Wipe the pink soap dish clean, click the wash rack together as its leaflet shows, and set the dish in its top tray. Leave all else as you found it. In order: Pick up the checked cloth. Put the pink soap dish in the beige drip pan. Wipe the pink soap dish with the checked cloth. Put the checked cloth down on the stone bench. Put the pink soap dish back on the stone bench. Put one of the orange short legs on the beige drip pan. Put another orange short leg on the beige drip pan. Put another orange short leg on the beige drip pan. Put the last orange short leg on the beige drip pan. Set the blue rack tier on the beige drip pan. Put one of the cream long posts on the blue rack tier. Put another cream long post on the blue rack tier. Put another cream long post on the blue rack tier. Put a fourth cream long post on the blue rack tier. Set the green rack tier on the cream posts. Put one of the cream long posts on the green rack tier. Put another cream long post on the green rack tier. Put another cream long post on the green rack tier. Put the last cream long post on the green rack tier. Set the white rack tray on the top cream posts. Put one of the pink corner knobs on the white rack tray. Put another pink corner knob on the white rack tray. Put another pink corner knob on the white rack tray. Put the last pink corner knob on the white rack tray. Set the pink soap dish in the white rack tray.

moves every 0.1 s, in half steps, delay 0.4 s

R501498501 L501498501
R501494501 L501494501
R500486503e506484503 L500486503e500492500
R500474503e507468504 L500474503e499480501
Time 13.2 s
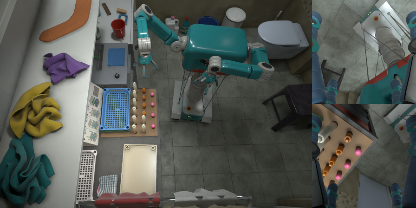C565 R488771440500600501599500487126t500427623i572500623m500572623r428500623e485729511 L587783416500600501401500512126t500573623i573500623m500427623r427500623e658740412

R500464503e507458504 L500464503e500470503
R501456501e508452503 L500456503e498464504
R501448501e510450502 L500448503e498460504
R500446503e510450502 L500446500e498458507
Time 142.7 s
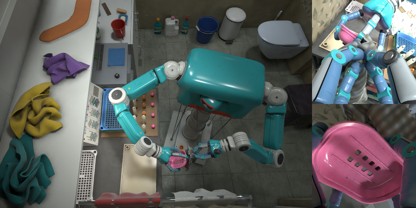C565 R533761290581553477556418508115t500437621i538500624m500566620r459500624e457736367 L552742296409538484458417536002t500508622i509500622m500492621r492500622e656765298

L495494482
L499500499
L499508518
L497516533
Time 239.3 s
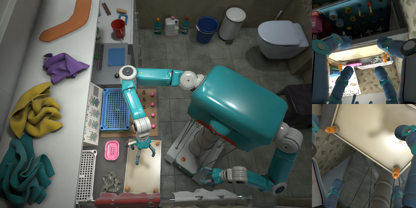C565 R488774306499593462536536586126t500425622i558500623m500577621r442500623e469728395 L574800274436577501540534415050t500532623i532500623m500468623r468500623e669795267

hold
hold
hold
hold
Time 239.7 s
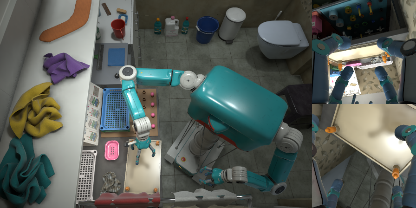C565 R488774306499593462536536586126t500425622i558500623m500577621r442500623e469728395 L574800274436577501540534415050t500532623i532500623m500468623r468500623e669795267

hold
hold
R480502523502490500500t500510501i494500500m500489502r507500500
R459508547504478501500t500516501i489500500m500484502r512500500
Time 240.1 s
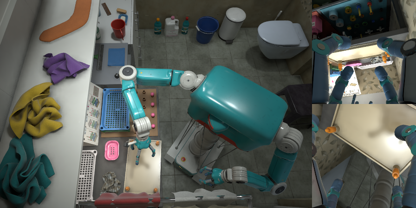C565 R488774306499593462536536586126t500425622i558500623m500577621r442500623e469728395 L574800274436577501540534415050t500532623i532500623m500468623r468500623e669795267

R442512564506470501500t500515501i489500500m500485501r512500500
R435516573508466501500t500511500i489500500m500488500r512500500
R428518577508464503500t500508500i488500500m500488500r512500500
R429516575506464503500t500507500i488500500m500488500r512500500
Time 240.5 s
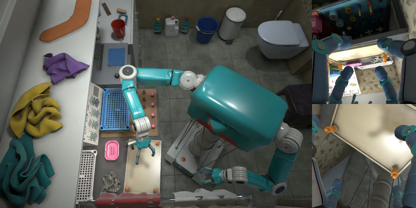C565 R487775307500593463533535588126t500427622i557500623m500575622r444500623e469727397 L574800274436577501540534415050t500532623i532500623m500468623r468500623e669795267

R428516577508464501500t500508500i488500500m500488500r512500500
R430516577508464501500t500510500i489500500m500488500r505500500
R431518575508464503500t500510500i494500500m500488500r505500500
R430518577508462503500t500510500i496500500m500488500r504500500
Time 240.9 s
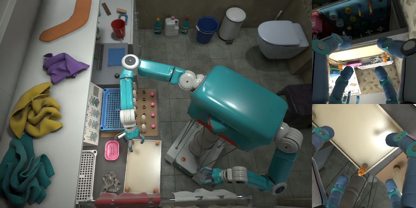C565 R473778323508595468511531595098t500444623i543500623m500556623r458500623e472723411 L574800274436577501540534415050t500532623i532500623m500468623r468500623e669795267

R430520577508462501500t500512500m500488500
R428522577508464501500t500512500m500493500
R431528575506466503500t500505500m500495500
R433532573506466503500t500505500m500496500
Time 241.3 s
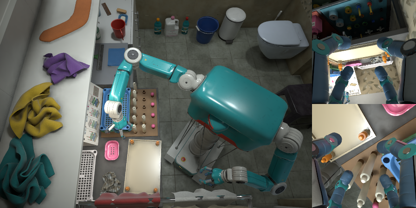C565 R457782340514596476485526595073t500455623i531500623m500542623r468500623e474721419 L574800274436577501540534415050t500532623i532500623m500468623r468500623e669795267

R433538573508466501500t500503499i494500498m500494499r506500499
R433542571508468501500t500503500i499500500m500498500r500500501
R435546569506468503500r499500500
R438546568506470503500
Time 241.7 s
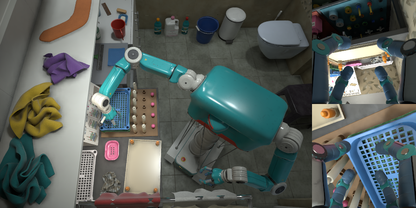C565 R442788357518597486459521589050t500468623i529500623m500532623r471500623e475722421 L574800274436577501540534415050t500532623i532500623m500468623r468500623e669795267

R447538559506474503500
R461528543504480503500i501500500
R480514523
hold
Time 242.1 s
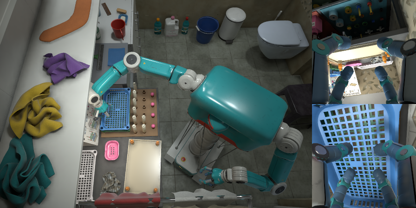C565 R427797373520598495439516577044t500471623i527500623m500528623r473500623e473729417 L574800274436577501540534415050t500532623i532500623m500468623r468500623e669795267

hold
hold
R500498500
hold
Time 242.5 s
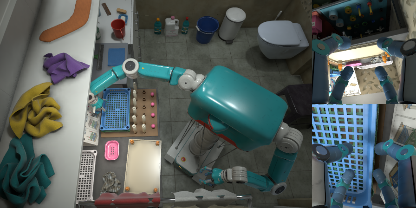C565 R418804383519598501428514568044t500471623i528500623m500528623r471500623e472735412 L574800274436577501540534415050t500532623i532500623m500468623r468500623e669795267

R497504504t500505500i495500500m500495500r505500500
R494514511
R494526513t500505500i495500500m500495500r505500500
R496532512t500505500i494500500m500495500r505500500
R501528508t500505500i494500500m500495500r505500500
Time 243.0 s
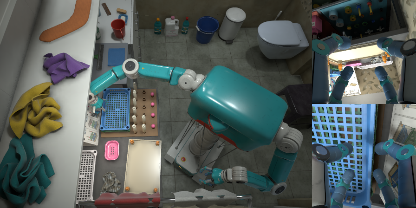C565 R418804383519598501428513568044t500471623i529500623m500528623r471500623e472735412 L574800274436577501540534415050t500532623i532500623m500468623r468500623e669795267

R501516504t500505500i494500500m500495500r505500500
R502506500t500505500i494500500m500495500r505500500
R502500500t500505500i494500500m500495500r505500500
Rt500505500i494500500m500495500r505500500
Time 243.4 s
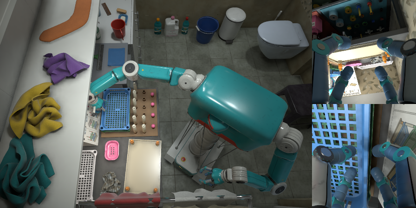C565 R417809385519598501428513568032t500477623i523500623m500523623r477500623e472738410 L574800274436577501540534415050t500532623i532500623m500468623r468500623e669795267

R502496500t500505500i494500500m500494500r505500500
Rt500505500i494500500m500494500r505500500
R502498502t500501500i494500500m500494500r505500500
Ri498500499m500494499r506500499
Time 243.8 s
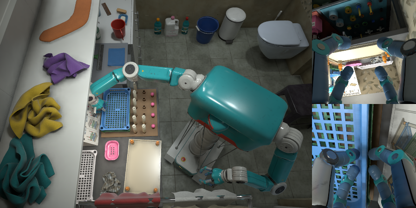C565 R417812385519598501428513568020t500484623i516500624m500518623r482500623e472739410 L574800274436577501540534415050t500532623i532500623m500468623r468500623e669795267

Rt500503499i496500498m500497499r502500499
Rt500516491i478500485m500480487r520500487
Rt500528480i463500468m500466470r534500470
Rt500532471i458500453m500460455r541500456
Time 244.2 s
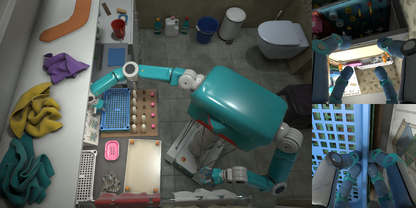C565 R417812385519598501428513568011t500488624i511500625m500512624r487500624e472739411 L574800274436577501540534415050t500532623i532500623m500468623r468500623e669795267

Rt500530473i459500455m500461457r540500458
Rt500529474m500461458
Rt500529475
hold
R500494500499500496500
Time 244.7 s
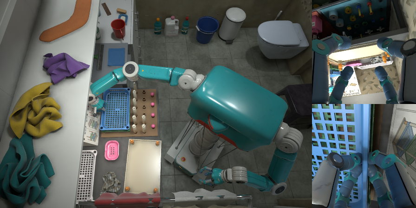C565 R418812386519598501428513568003t500492622i508500623m500508622r490500622e472739411 L574800274436577501540534415050t500532623i532500623m500468623r468500623e669795267

R498490500500500486500
R498480500500500486500
R500468500
R502458502
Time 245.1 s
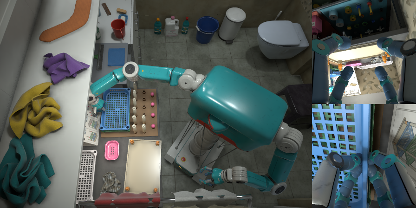C565 R418812386520598501428514568003t500492622i508500623m500508622r490500622e472739410 L574800274436577501540534415050t500532623i532500623m500468623r468500623e669795267

R504452503
R502456502500500498500
R500470500
R500482500
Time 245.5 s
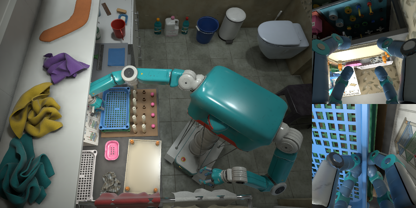C565 R417807385527596501429519568003t500491622i508500623m500508622r490500622e471740404 L574800274436577501540534415050t500532623i532500623m500468623r468500623e669795267

R502490502
hold
hold
hold
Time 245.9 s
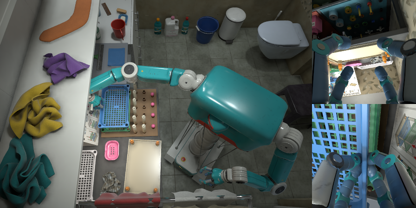C565 R417800385527596501430519568003t500491622i508500623m500508622r490500622e470736406 L574800274436577501540534415050t500532623i532500623m500468623r468500623e669795267

R499478478
R495458451
R492444428
R494436418500502500500
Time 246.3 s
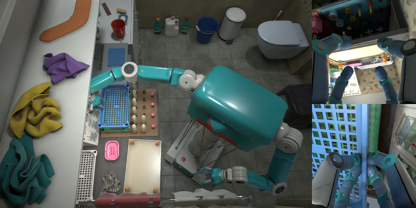C565 R417799385527596501430519568003t500491622i508500623m500508622r490500622e470735407 L574800274436577501540534415050t500532623i532500623m500468623r468500623e669795267

R498438413
R507444410500502498500
R524462406
R538476404498502500500
